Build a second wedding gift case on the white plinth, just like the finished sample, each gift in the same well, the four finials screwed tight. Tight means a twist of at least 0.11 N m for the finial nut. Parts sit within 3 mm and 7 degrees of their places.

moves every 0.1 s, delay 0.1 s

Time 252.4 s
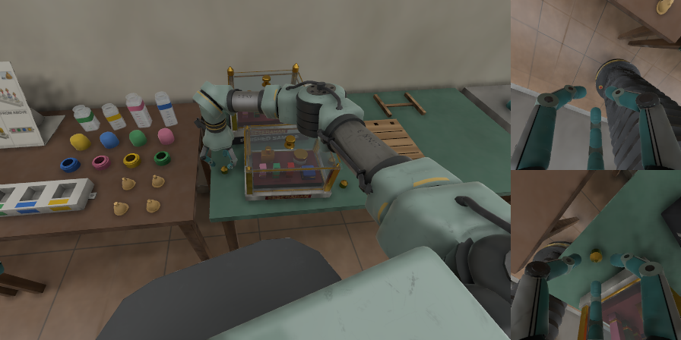C552 R472644372500600500594500535050t500467647i528517647m472517647e533569341 L395591265500600500546500589035t500525646i521487647m478487647e356539207

R501530499
R501524499
R501515499
R501507499
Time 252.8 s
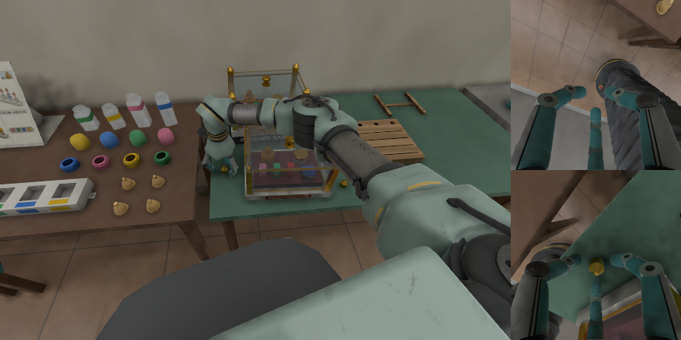C552 R472652372500600500594500535050t500467647i528517647m472517647e531575339 L395590265500600500546500589035t500525646i521487647m478487647e356539207

hold
Rt500504500i497498500m504498500
Rt500512500i490494500m510494500
Rt500512500i490494500m510494500
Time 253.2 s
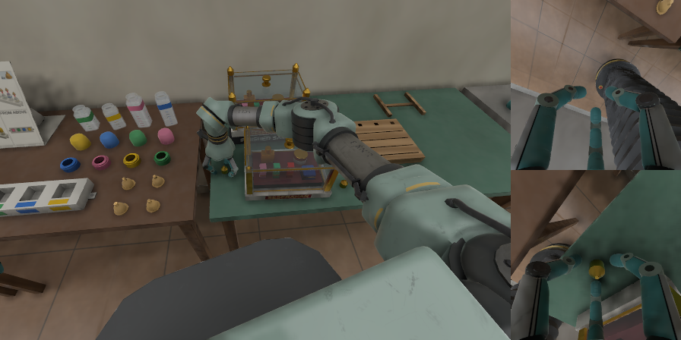C552 R471654372500600500594500535047t500469647i527516647m473516647e531576338 L395590265500600500546500589035t500525646i521487647m478487647e356539207

Rt500512500i490494500m511493500
Rt500502499i497498499m503498499
Rt500506498i492496497m508495497
Rt500501500i498499500m501499500
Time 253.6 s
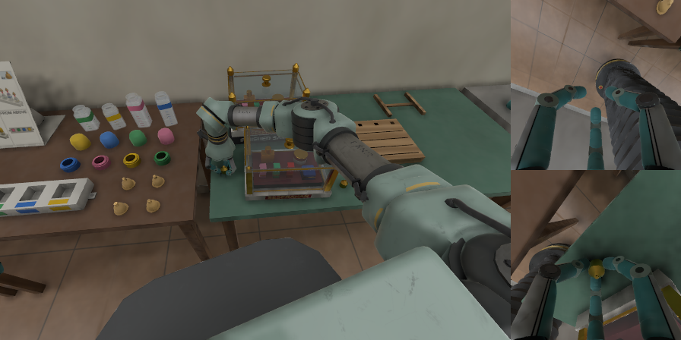C552 R472654372500600500594500535024t500480646i518510646m483510647e531576338 L395590265500600500546500589035t500525646i521487647m478487647e356539207

Rt500505499i494497498m507496498
Rt500509497i489494495m512494495
Rt500512495i485491492m516491492
R501498499
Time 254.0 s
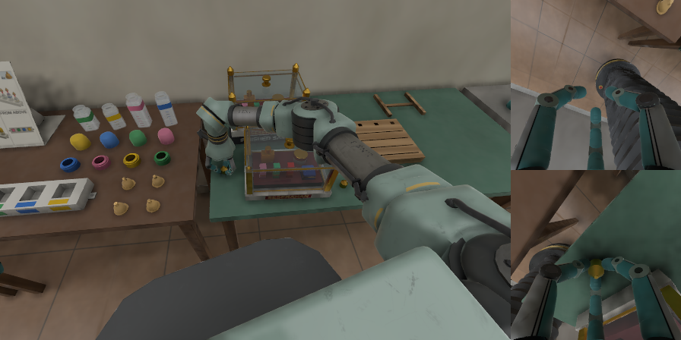C552 R472654372500600500594500535020t500482646i516509646m485509646e531576338 L395590265500600500546500589035t500525646i521487647m478487647e356539207

R501493499
R501486499m514492492
R501479500i486493493
R501477500
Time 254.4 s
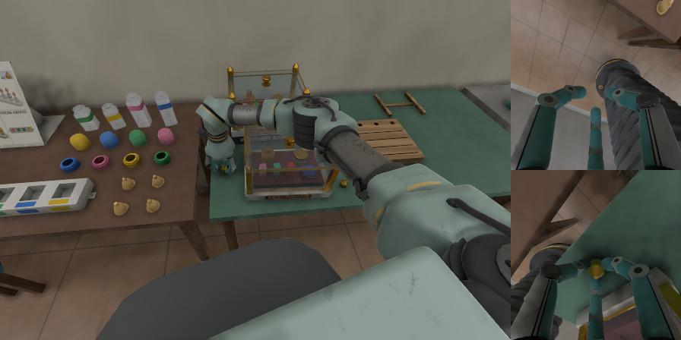C552 R472652371500600500594500535019t500482646i516509646m485509646e531575339 L395590265500600500546500589035t500525646i521487647m478487647e356539207

R501481500
hold
hold
hold
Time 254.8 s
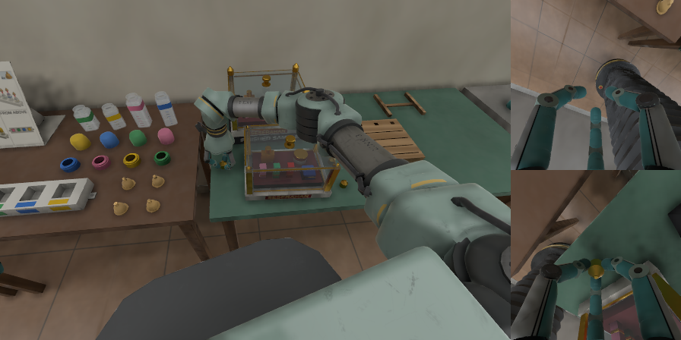C552 R472646372500600501594500535019t500483646i516509646m485509646e533572340 L395590265500600500546500589035t500525646i521487647m478487647e356539207

hold
R501491499
R503482499
R505463500500499500500
R509446501
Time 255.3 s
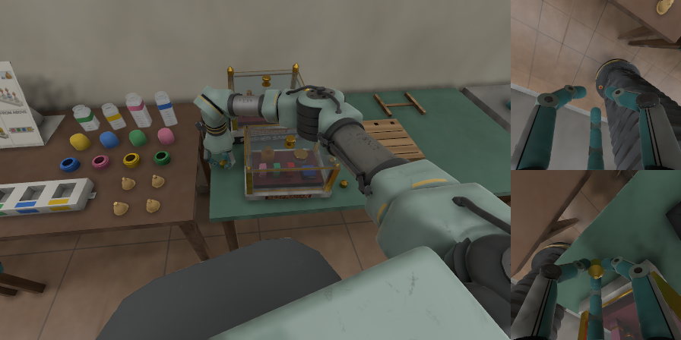C552 R472644372500600501594500535019t500483646i516509646m485509646e533570340 L395590265500600500546500589035t500525646i521487647m478487647e356539207

R515430503500497500500
R523423504500496500500
R534428506500495500500
R545440508500493500500e541463504
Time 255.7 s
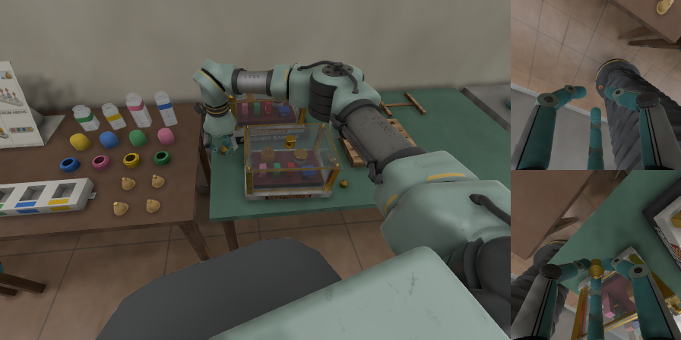C552 R475626372500600501593500537019t500483646i516509646m485509646e539558343 L395590265500600500546500589035t500525646i521487647m478487647e356539207

R557459511499491500500e549475501
R567476513499489500500e556485498
R577487516499488499500e562491494
R584493517500487499500e564493491
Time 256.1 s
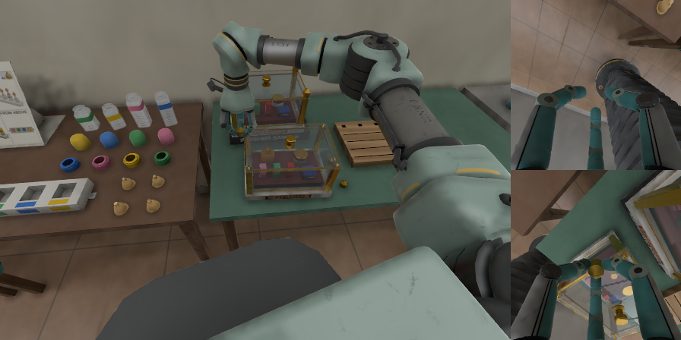C552 R491611376500600501589500545019t500483646i516509646m485509646e554548344 L395590265500600500546500589035t500525646i521487647m478487647e356539207

R588494518500486500500
R590495518500485500500
R591494518499485500500
R590494518499486499500
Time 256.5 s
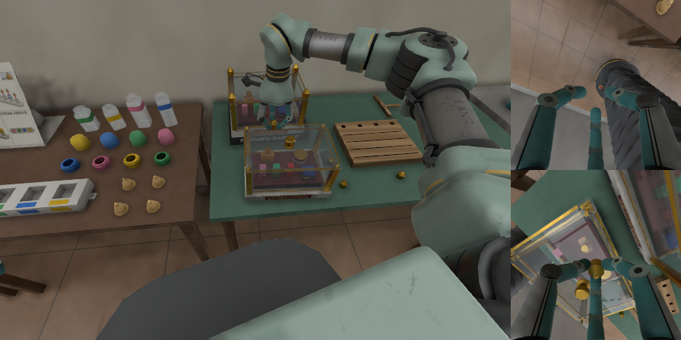C552 R517609381500600501582500557019t500483646i516509646m485508646e574547340 L395591265500600500546500589035t500525646i521487647m478487647e356539207

R585495517499487500500
R577495515500488500500
R562496511500490500500
R544497508500492499500
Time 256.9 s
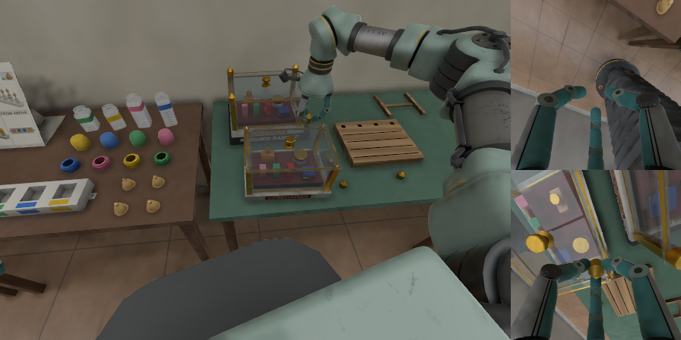C552 R544608387500600500573500569019t500483646i516509646m485508646e589545334 L395591265500600500546500589035t500525646i521487647m478487647e356539207

R525498504
hold
hold
hold
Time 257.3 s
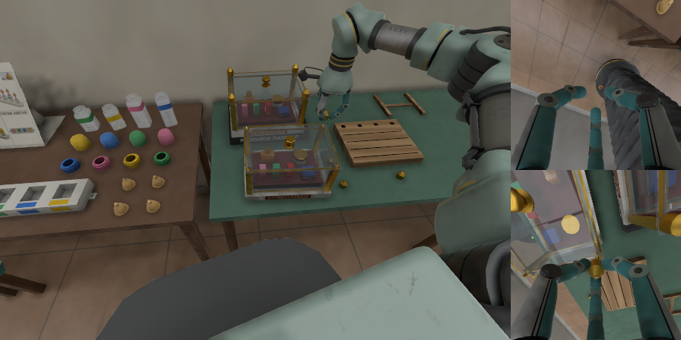C552 R554607389500600499568500574019t500483646i516509646m485508646e594544332 L395591265500600500546500589035t500525646i521487647m478487647e356539207

R501499499
hold
R501500499
R501506499
R501514499
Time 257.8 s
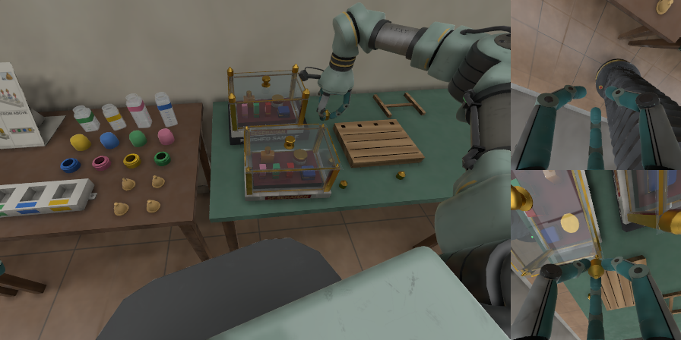C552 R555607389501600500568500574019t500483646i516509646m485508646e594544331 L395591265500600500546500589035t500525646i521487647m478487647e356539207

R501518499501500501500
R501518500
R501514499t500511495m515493492
R501511499
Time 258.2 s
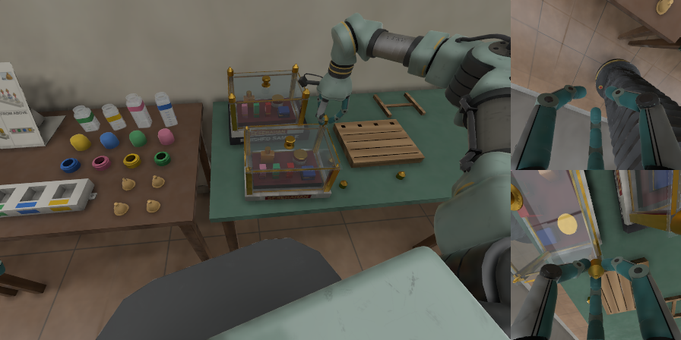C552 R555613390500600500568500574019t500483646i516509646m485508646e594546331 L395591265500600500546500589035t500525646i521487647m478487647e356539207

hold
R500503499
hold
hold
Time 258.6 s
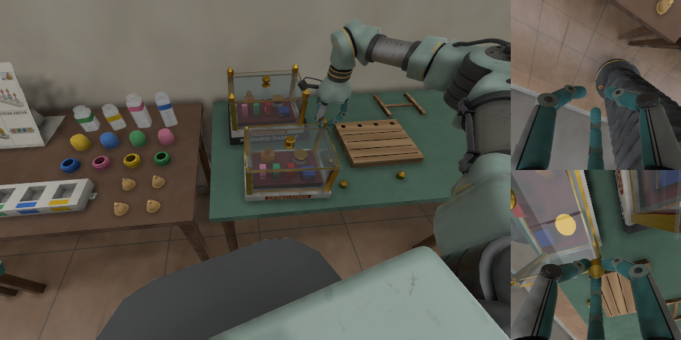C552 R555615390500600500568500574019t500483646i516509646m485509646e594548331 L395591265500600500546500589035t500525646i521487647m478487647e356539207

R500500499500507500500
R500500499500516500500
R500500499500530500500
R500501499500542500500
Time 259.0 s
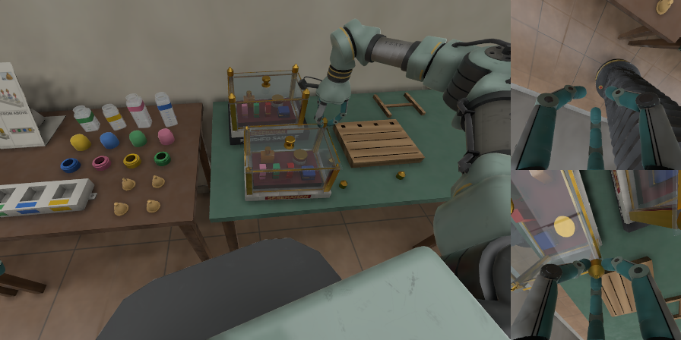C552 R555615390500600500574500567019t500483646i516509646m485509646e594548332 L395591265500600500546500589035t500525646i521487647m478487647e356539207

R500500499500556500500
R500500499500567500500
R500500500500574500500
R500501500500578500500
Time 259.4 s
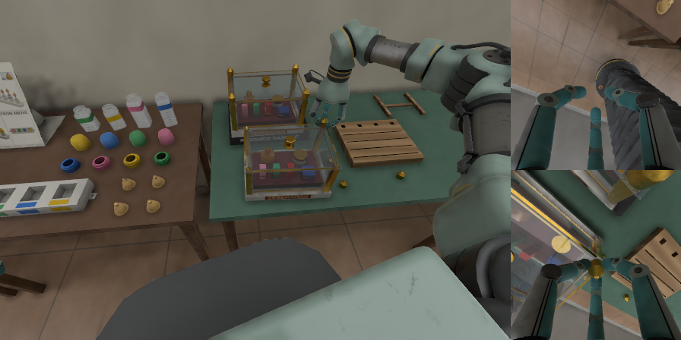C552 R555615390500600500599500515019t500483646i516509646m486509646e594549332 L395591265500600500546500589035t500525646i521487647m478487647e356539207

R501500500500579500500
R501500499500579500500
R501500499500579500500
R501500499501579500500
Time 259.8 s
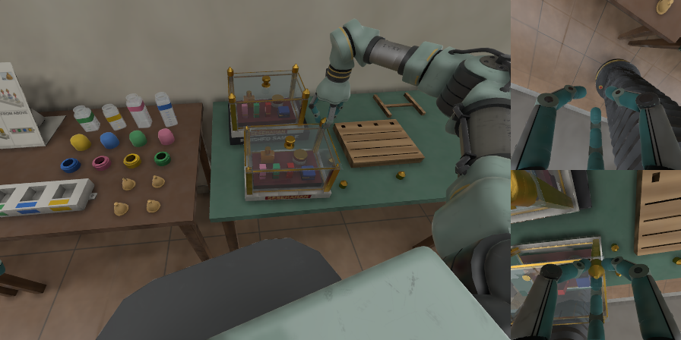C552 R555615390500600500577500436019t500483646i516509646m486509646e594552332 L395591265500600500546500589035t500525646i521487647m478487647e356539207

R501500500501579500500
R501500500500579500500
R501501500500579500500
R501500499500579500500
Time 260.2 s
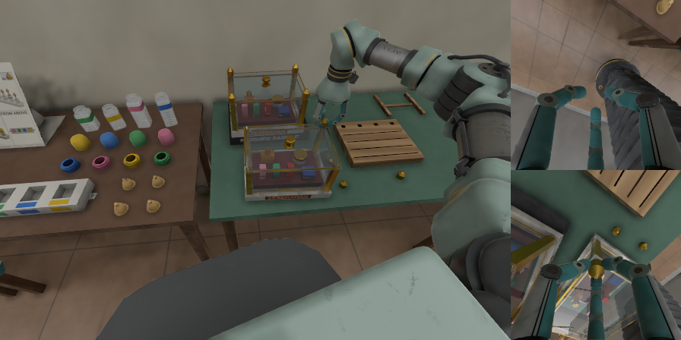C552 R555615390500600500503500400019t500483646i516509646m486509646e594555331 L395591265500600500546500589035t500525646i521487647m478487647e356539207

R501500499500579500500
R501500499500579500500
R501500499500579500500
R501500499500579500500
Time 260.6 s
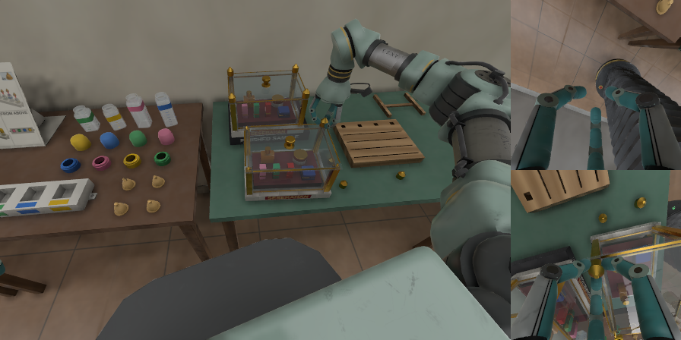C552 R555615390500600500427500431019t500483646i516509646m486509646e594558331 L395591265500600500546500589035t500525646i521487647m478487647e356539207

R501500498500579500500i485494493e497514501
R501500499500579500500
R501500498500579500500
R500500498500578500500
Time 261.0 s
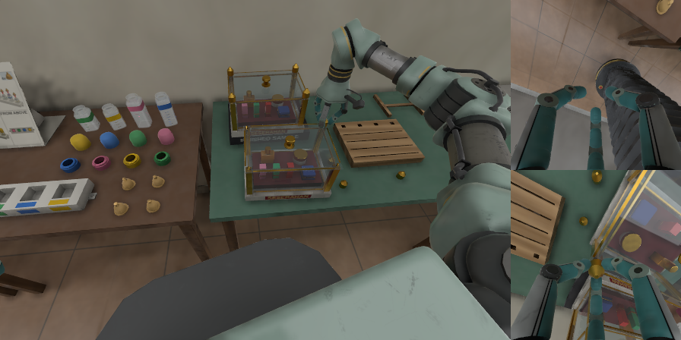C552 R555615390500600500400500509019t500483646i516509646m486509646e594561331 L395591265500600500546500589035t500525646i521487647m478487647e356539207

R500500498500572500500
R500501499500564500500
R500500499500551500500m513491492
R501500499500537500500
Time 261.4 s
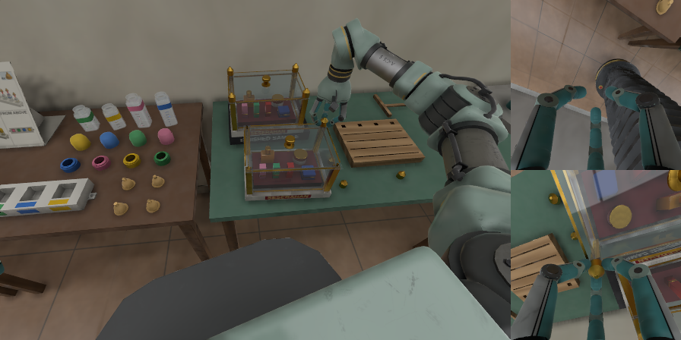C552 R555615390500600500434500575019t500483646i516509646m486509646e593565331 L395590265500600500546500589035t500525646i521487647m478487647e356539207

R501500499500523500500
hold
hold
R500500499
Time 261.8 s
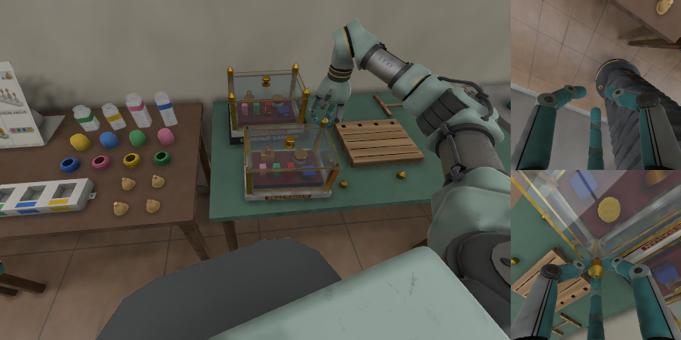C552 R555615390500600500455500589019t500483646i516509646m485509646e593566331 L395590265500600500546500589035t500525646i521487647m478487647e356539207

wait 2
Rt500508496i489495495m511494495
Rt500503499i496498499m504498499
Rt500499500i501500500m499500500
Rt500498500i502501500m498501500
Rt500497500i503502500m497501500
Rt500496500i503502500m497502500
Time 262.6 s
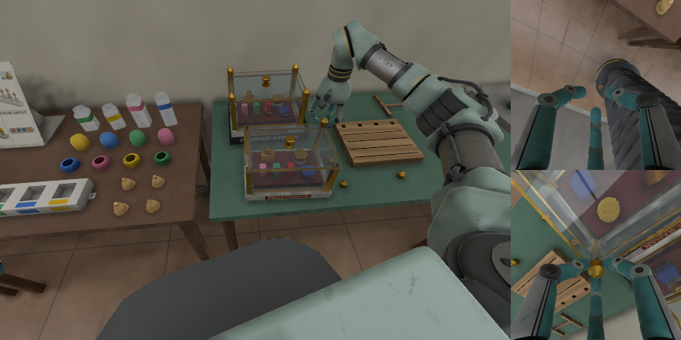C552 R555615390500600500456500590023t500481646i518510646m483510646e593566331 L395590265500600500546500589035t500525646i521487647m478487647e356539207

Ri503502500m497502500
Rt500497500
Rt500498500m498501500
hold
R501499499500499500500t500499500
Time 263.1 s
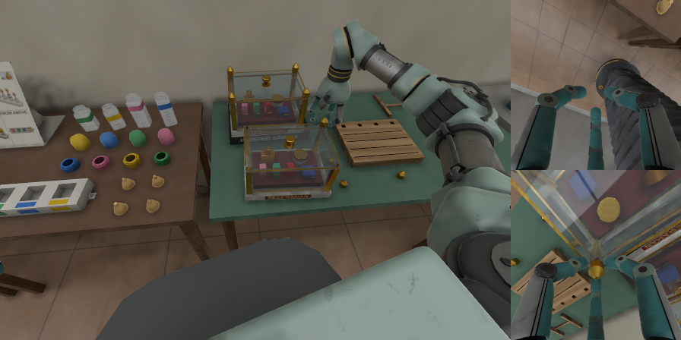C552 R555615390500600500456500590032t500477646i521512646m480512647e593566331 L395590265500600500546500589035t500525646i521487647m478487647e356539207

R501499499500493500500
R501498499500484500500
R500498499500471500500
R500498499500458500500
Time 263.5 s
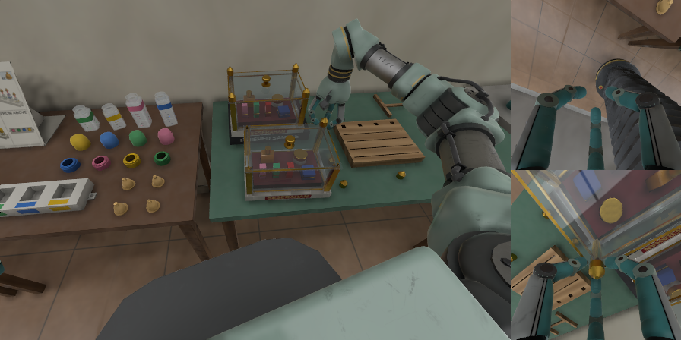C552 R555615390500600500448500585032t500476646i521512646m479512647e593566331 L395590265500600500546500589035t500525646i521487647m478487647e356539207

R500499499500444500500
R500499499500433500500
R501499499500426500500
R501499499500422500500
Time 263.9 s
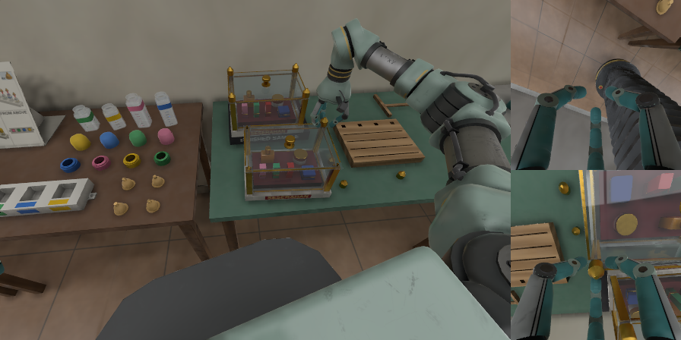C552 R555615390500600500409500541032t500476646i521512646m479512647e593563331 L395590265500600500546500589035t500525646i521487647m478487647e356539207

R500499499500421500500
R500499499500421500500
R500499500500421500500
R500499499500421500500
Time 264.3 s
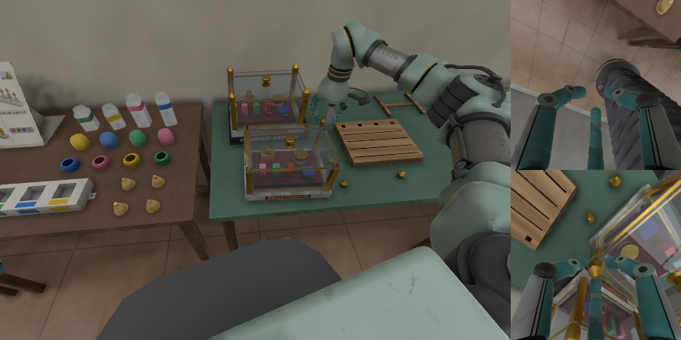C552 R555615390500600500409501460032t500476646i521512646m479512647e594559331 L395590265500600500546500589035t500525646i521487647m478487647e356539207

R500499500500421500500
R500499499500421500500
R500499499500421500500
R500498499500421500500
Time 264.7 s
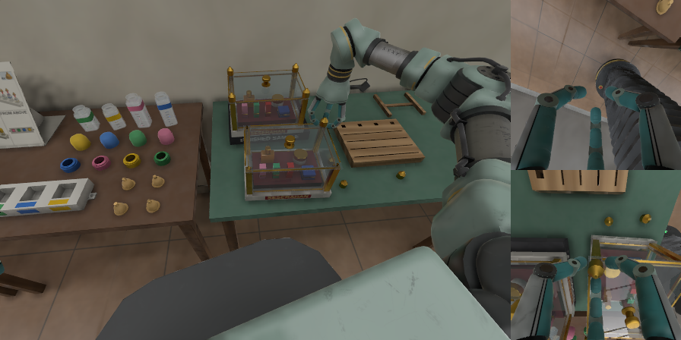C552 R555615390500600500470500405032t500476646i521512646m479512647e594556331 L395590265500600500546500589035t500525646i521487647m478487647e356539207

R500499499500421500500
R500498499500420500500
R500499499500420500500
R500499499500420500500
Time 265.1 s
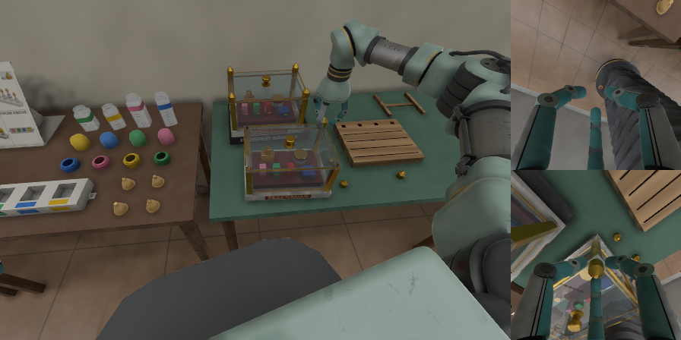C552 R555614390500600500552500415032t500476646i521512646m479512647e594553331 L395590265500600500546500589035t500525646i521487647m478487647e356539207

R500499499500421500500
R500499499500421500500
R500499499500421500500
R500499499500422500500
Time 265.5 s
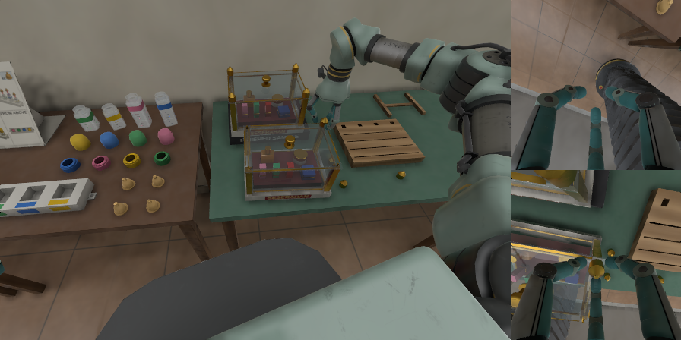C552 R555614390500600500598500483032t500476646i521512646m479512647e594550332 L395590265500600500546500589035t500525646i521487647m478487647e356539207

R500499498500428500500
R500499499500436500500t500504500i497498500m504498500
R500499498500450500500i496497500
R501500499500463500500t500504500m504497500
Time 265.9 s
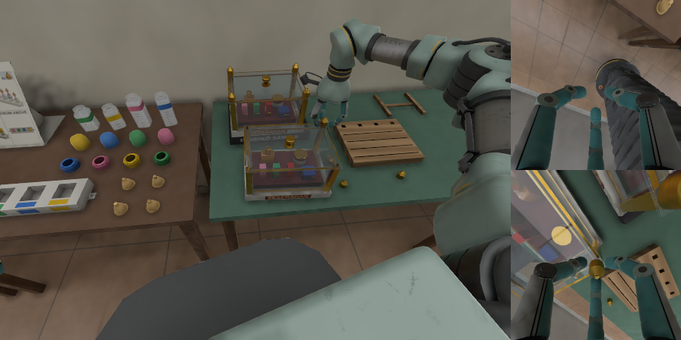C552 R555614390500600500583500555030t500478646i520512646m481511647e594548332 L395590265500600500546500589035t500525646i521487647m478487647e356539207

R501499499500477500500t500504500i496498500m504497500
R501500499500489500500t500504500i496498500m504497500
R500500499500502500500t500501500i499500499m502500499
R500500499500514500500t500503498i494496497m507497496
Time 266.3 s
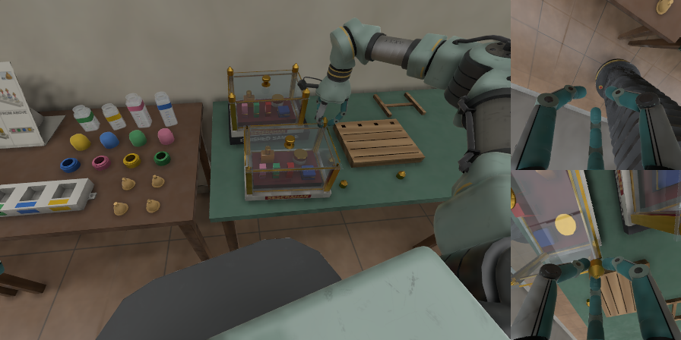C552 R555614390500600500567500574022t500482647i517510647m483509647e594547332 L395590265500600500546500589035t500525646i521487647m478487647e356539207

R500500499500528500500t500508496i488493494m512494493
R500499499500541500500t500511495i485491492m515491492
R500499499500555500500i485493492
R500499499500565500500t500506497i490496495m509494495
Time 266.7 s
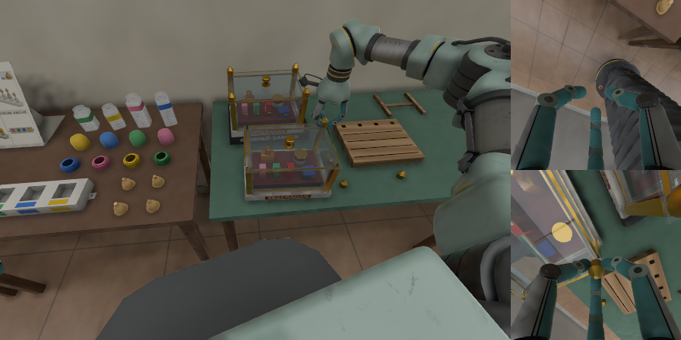C552 R555615390500600500586500551019t500483646i516508646m485509646e594547332 L395590265500600500546500589035t500525646i521487647m478487647e356539207

R500499499500572500500i489496495m510493495
R500499499500575500500t500507496i488495494m511493494e501511500
R500499499500576500500t500509496i486494493m513492493
R500499499500577500500i485494493m514492493
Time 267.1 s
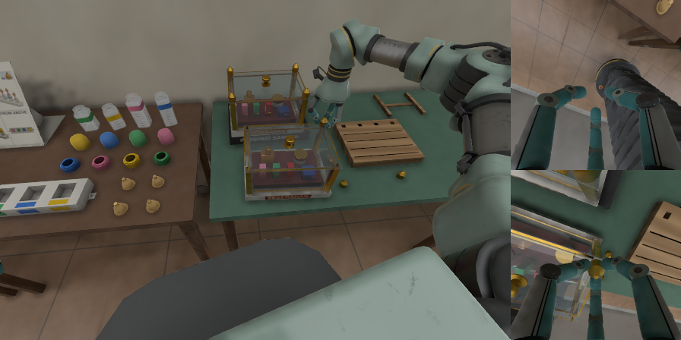C552 R555615390500600500598500479020t500483645i516508646m484509646e594549332 L395590265500600500546500589035t500525646i521487647m478487647e356539207

R501499499501577500500
R501499499501577500500
R501499499501577500500
R500499499500577500500
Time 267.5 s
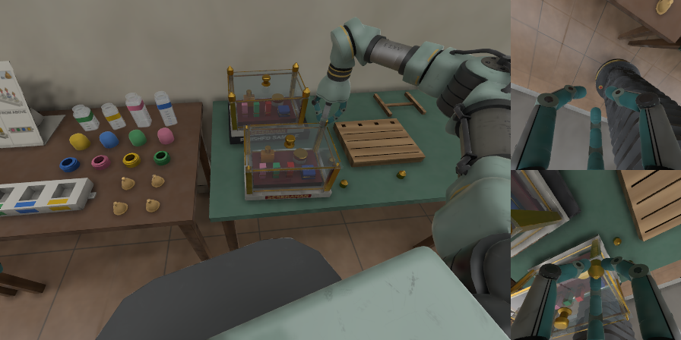C552 R554615393500600500551500414019t500483645i516508646m484509646e594553335 L394591268500600500546500589035t500525646i521487647m478487647e356540209

R500499499500577500500
R500499499500577500500
R501499499500577500500
R501499499500577500500
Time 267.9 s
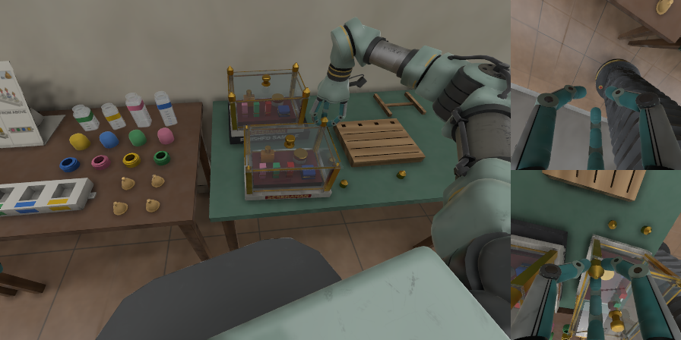C552 R554615393500600500471500404019t500483646i516508646m484508646e594556335 L394591268500600500546500589035t500525646i521487647m478487647e356540209

R500499499500577500500
R500499499500577500500m513491493
R500499499500577500500
R500499499500577500500
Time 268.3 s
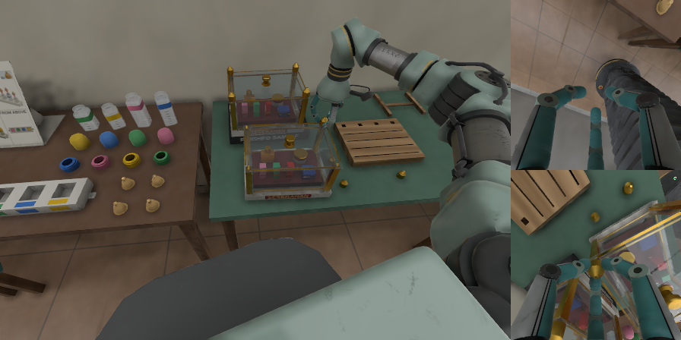C552 R554615393500600500410500456019t500482646i516508646m484508646e593559335 L394591268500600500546500589035t500525646i521487647m478487647e356540209

R500499499500577500500
R500499499500577500500
R500499498500577500500
R500499498500576500500e496516499
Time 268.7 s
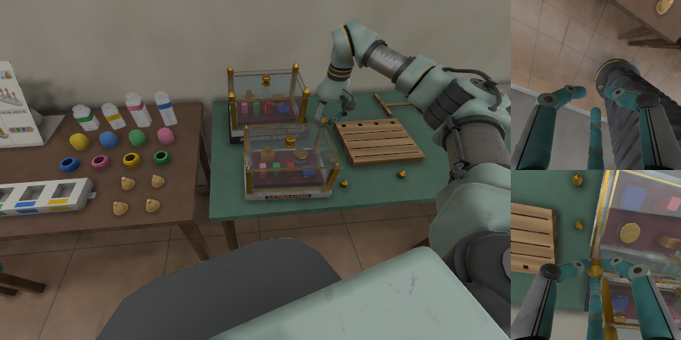C552 R554615393500600500407500536019t500482646i515508646m484508646e593562335 L394591268500600500546500589035t500525646i521487647m478487647e356540209

R500499498500570500500
R500499499500562500500
R501499499500549500500
R500499499500536500500
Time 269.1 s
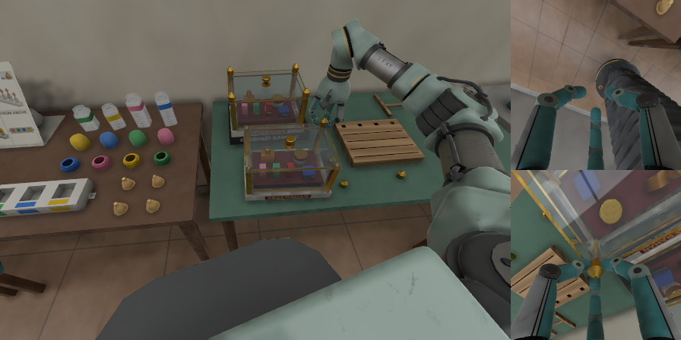C552 R555615390500600500456500590019t500482646i515508646m484508646e592566331 L395590265500600500546500589035t500525646i521487647m478487647e356539207

R500499499500522500500
hold
hold
hold
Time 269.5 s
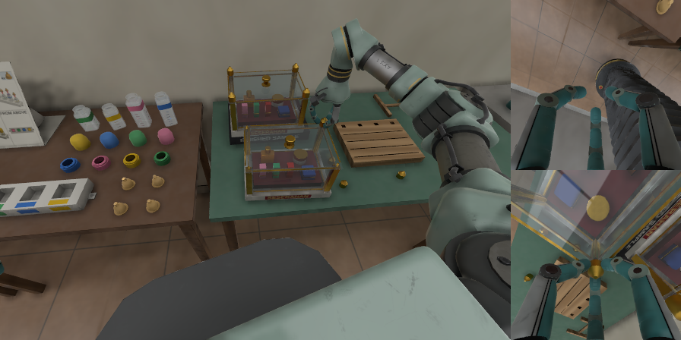C552 R555615390500600500479500598019t500482646i515508646m484508646e592568331 L395590265500600500546500589035t500525646i521487647m478487647e356539207

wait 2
Rt500505498i493497497m507496497
Rt500499500i499500500m501500500
Rt500498500i501501500m499501500
Rt500497500i502501500m498501500
Rt500497500i503502500m497502500
Rt500497500
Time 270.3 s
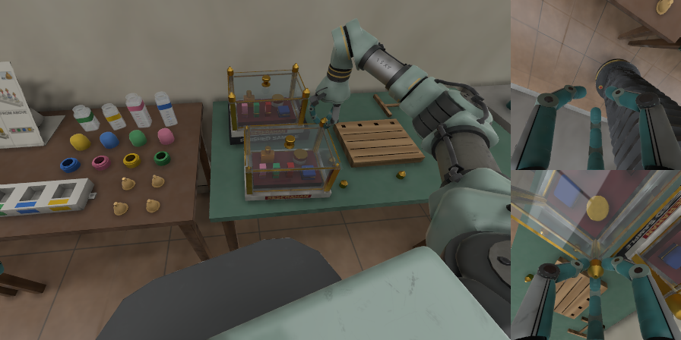C552 R555615390500600500480500598024t500480646i517509646m482509647e592568331 L395590265500600500546500589035t500525646i521487647m478487647e356539207

Rt500499500i502501500
Rt500499500i502501500m498502500
R501499499500496500500t500499500i502501500
R501498499500490500500t500498501
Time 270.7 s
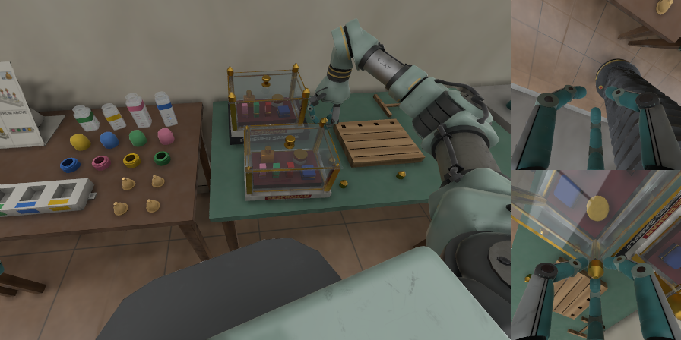C552 R555615390500600500480500598030t500478646i519511646m479511647e592568331 L395590265500600500546500589035t500525646i521487647m478487647e356539207

R501498499500479500500
R501498499500466500500i501501500
R500499499501452500500
R500499499500440500500
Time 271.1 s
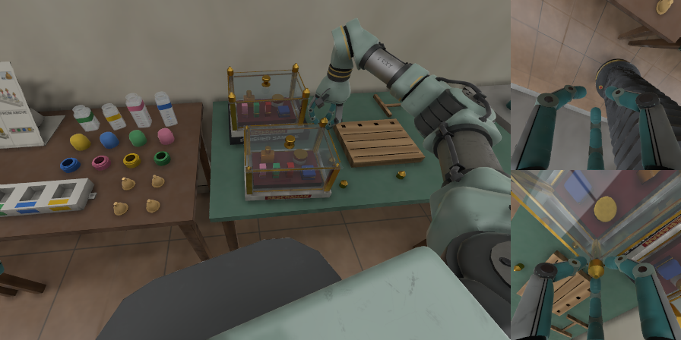C552 R555615390500600500457500590033t500476647i521512646m479512647e592567331 L395590265500600500546500589035t500525646i521487647m478487647e356539207

R500499499500431500500
R501499499500427500500
R501499499500425500500
R501499499500424500500
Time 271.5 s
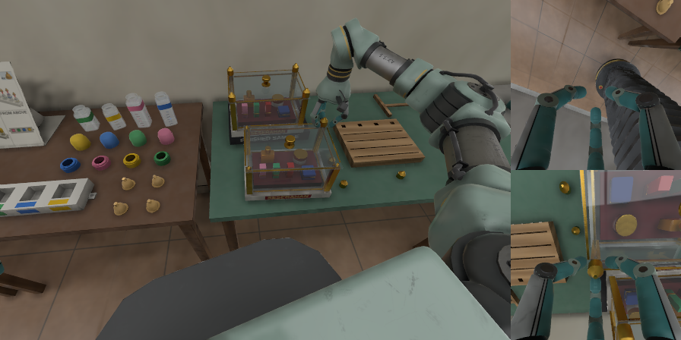C552 R555615390500600500408500539033t500476647i521512646m479512647e593563331 L395590265500600500546500589035t500525646i521487647m478487647e356539207

R500499499500424500500
R500499499500424500500
R500499500500424500500
R500499500500424500500
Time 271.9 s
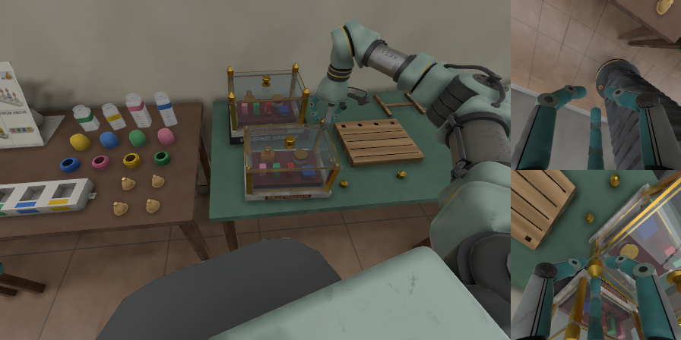C552 R555615390500600500408501460033t500476647i521512646m479512647e594559331 L395590265500600500546500589035t500525646i521487647m478487647e356539207

R500499500500424500500
R500499499500424500500
R500499499500423500500
R501499499500423500500
